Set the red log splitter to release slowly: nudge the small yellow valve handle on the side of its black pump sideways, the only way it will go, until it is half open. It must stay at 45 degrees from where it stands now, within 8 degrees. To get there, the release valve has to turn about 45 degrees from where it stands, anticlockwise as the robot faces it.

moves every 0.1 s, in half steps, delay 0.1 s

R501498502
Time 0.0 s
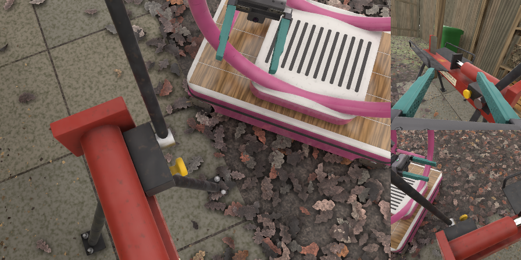C569 R516633329475507403403491525080e478548386

Re514492488
Re537480467
Re554472453
Re562472451
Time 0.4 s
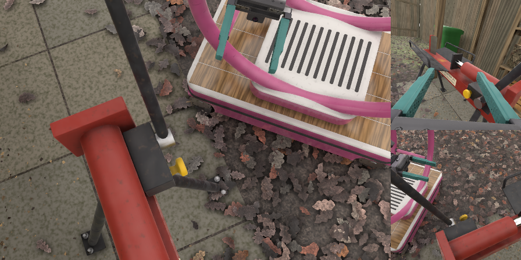C569 R516633329475507403403491524080e484545380

R502498499e564474454
R502502499499502498470e558484460
R498512497496502493500e532506479
R492526493495504487500e503528498
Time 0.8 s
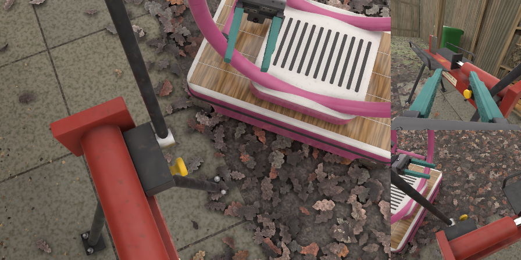C569 R516634328475506403403493525050e495542373

R485540490492508479500
R484548488490508474500
R481554488487508469500
R481554488487508466500
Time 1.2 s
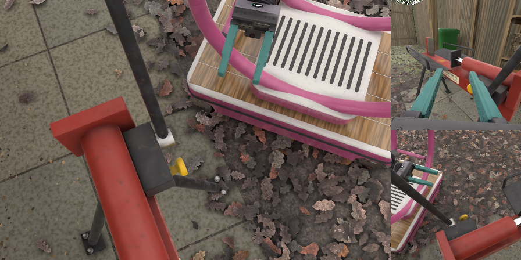C569 R512642326471504404405509529050e492550375

R482552485487510466500
R482550485486510467500e489558520
R482548485486510467500e494554517
R482546485487508466500e502544511
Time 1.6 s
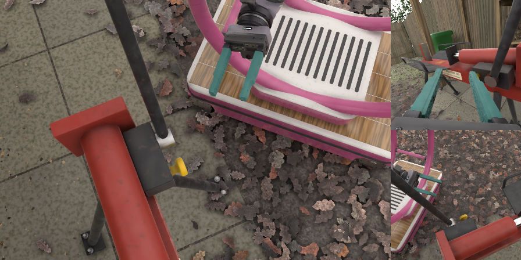C569 R508655322465502406414538533050e488566381

R482542485487508466500e499540514
R483540487487508466500
R483536487487510466500
R484532484488510468500
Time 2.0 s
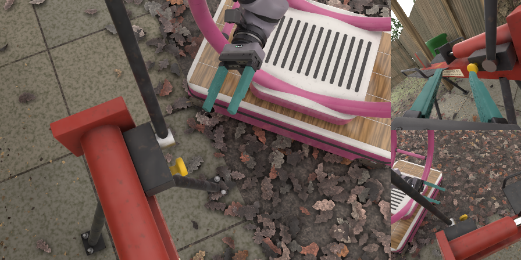C569 R504664319460503409428561534050e487575385

R484530484487508469500
R485528486486508467500
R485526486487510466500
R487522485487510466500e497524515
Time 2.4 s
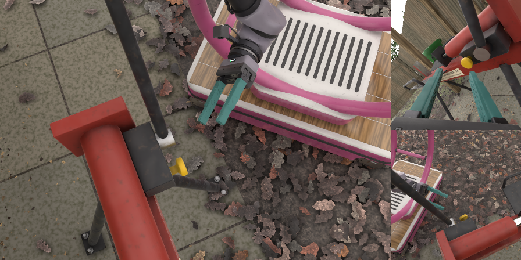C569 R501669316455504411445577531050e485582389

R487520485487508466500e507514500
R488516484486508467500e510506494
R488514484486508467500e504508500
R489512485488508468500e504504500
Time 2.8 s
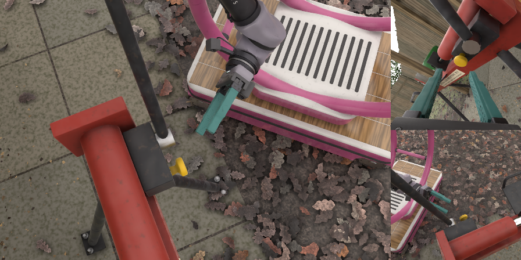C569 R498674312450507413470592525050e486586390

R489508488489508469500e506498494
R491504489490508474500e502498496
R494502490492506482500e501498497
R496500493495504487500e502496496
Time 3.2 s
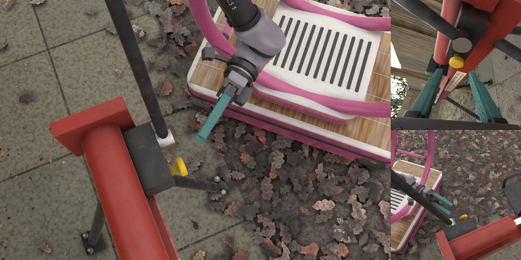C569 R495676310447510416489598519050e487586390

Re501494495
hold
R501498502500500500500
hold
R498500497
R491502484
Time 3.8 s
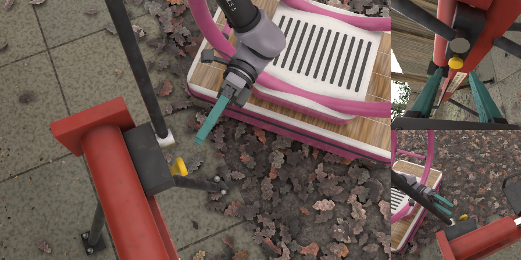C569 R495676309447511416493598518050e487585389

R480504470e507504496
R472504459497502499500e521496481
R469504451e523498480
R471504454e516506491
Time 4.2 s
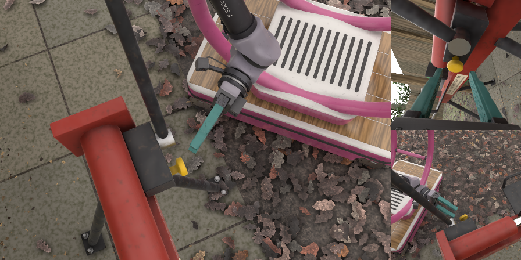C569 R491677304447510416493598517050e489586388

R474504462499502498500e508510498
R480502473e509504495
R489498481e511498491
R495498491
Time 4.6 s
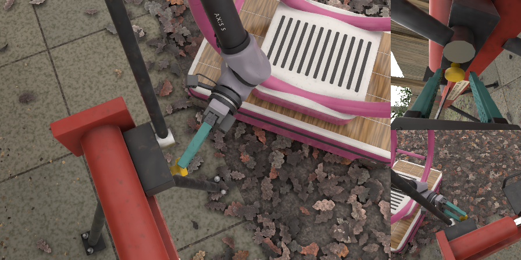C569 R485678295446510417494599516050e492587386

hold
hold
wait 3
R502496499
R503496501
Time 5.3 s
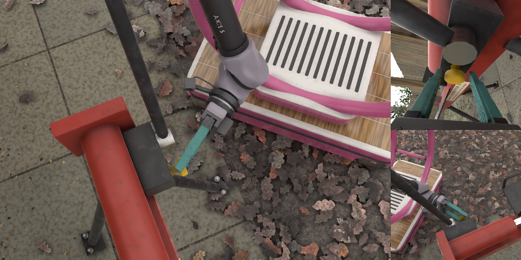C569 R485678294446510417494599516050e492586385

R503496501
hold
hold
R501498502500500500460
R501498502500500500460
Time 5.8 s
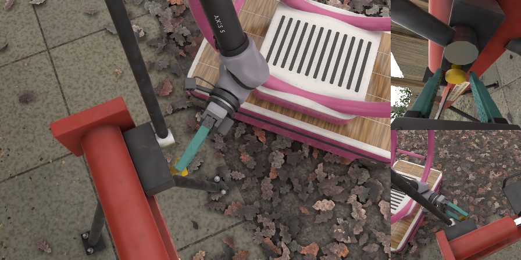C569 R485678294446510417494599516050e492586385

R500498500500500500460
R502498499498500501460
R502498499500500500490
R502498499504500502490
R503500501512500505490
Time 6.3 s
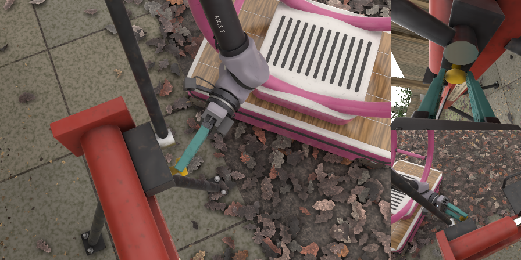C569 R485678294446510417494599516037e492586385

R503500501522500510500
R501502502529500514500
R501502502533500513500
R501502502534500515500
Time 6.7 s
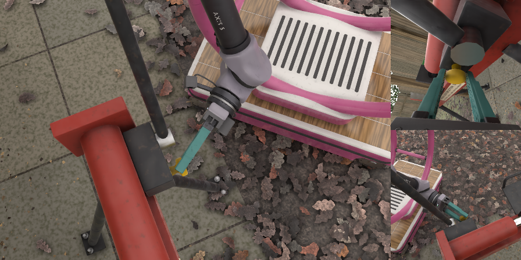C569 R485678294444519419487594531037e491581384

R501502502536500514500e503460482
R501502502536500514500
R501502502536500514500e500472488
R501502502533500513500e493484500
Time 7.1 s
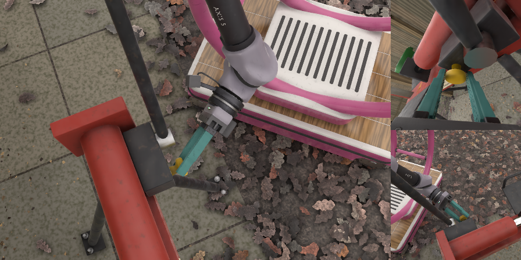C569 R485678295442532425477582553037e491573380

R501502502533500513500e478504517
R502502503536500514500e465528536
R501502502532500512500e465540543
R501502502524502509500e476538535
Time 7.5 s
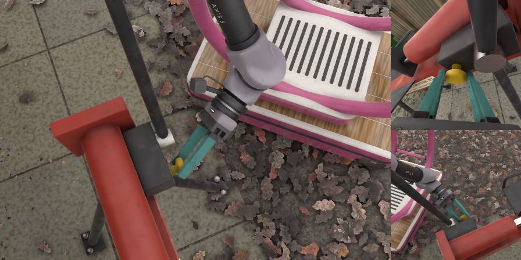C569 R485678295439541433470567568037e488575384

R501502502515502505500e489526520
Re494512510
hold
hold
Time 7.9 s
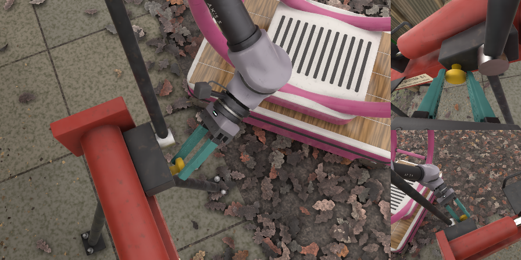C569 R485678295436545437467557575037e485580388

R500498500500500500500
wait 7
R501498502500500500513
hold
hold
hold
hold
hold
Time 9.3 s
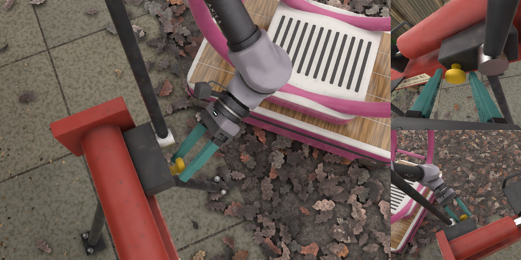C569 R485679295436545438467557575050e484580389

R502496499
R509492508
R522484522502502499500
R538472538
R554460550
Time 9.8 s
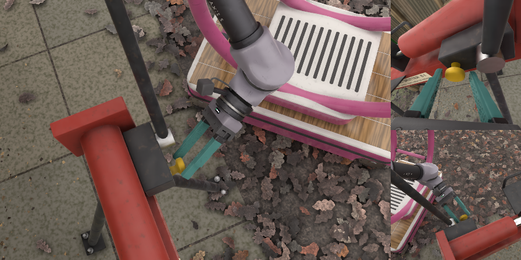C569 R488677298436546438467556576050e483577388

R561454557
R562454559e492472498
R553460552e490486503
R542470541
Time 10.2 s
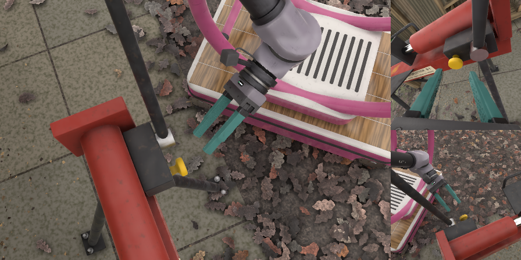C569 R500668310436546438467556576050e482571387

R525480523
hold
hold
R503498501
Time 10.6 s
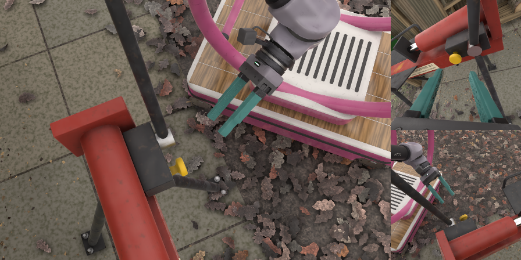C569 R504665314436546438468556576050e482569386

hold
hold
R500498500
hold
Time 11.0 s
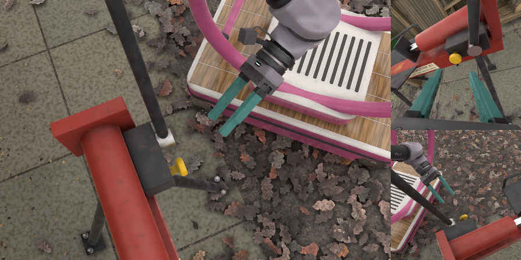C569 R504665314436546438468556576050e482569386

hold
hold
hold
hold
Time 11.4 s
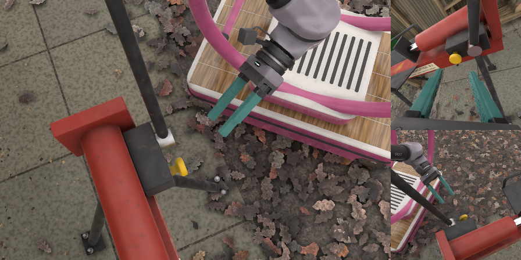C569 R504665314436546438468556576050e482569386

hold
hold
hold
hold
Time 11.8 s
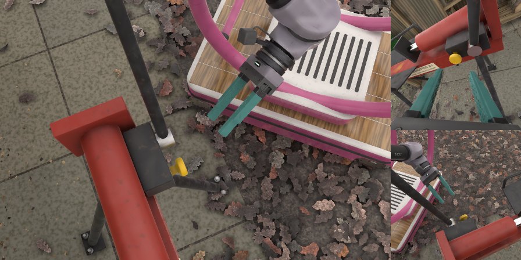C569 R504665314436546438468556576050e482569386

done
